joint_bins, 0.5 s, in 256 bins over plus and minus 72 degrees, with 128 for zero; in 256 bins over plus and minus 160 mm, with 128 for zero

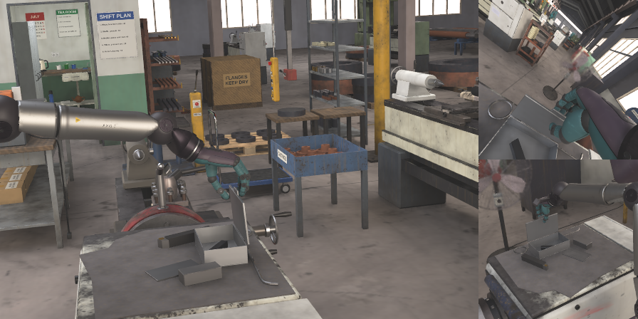R joints 27 35 41 73 -41 31 24, 739 1 1391, 24 0 -97, 97 0 24, 21, tips 16 29 124, 21 65 125, 4 65 126, -13 66 121, -28 68 109. Torso joints 926. Camera 468 -1540 1824, 18 96 -22, 98 -20 -6

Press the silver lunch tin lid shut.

139 114 130 159 132 118 132 55 128 128 128 128 128 128 128 128 128 128 128 128 128 128 128 128
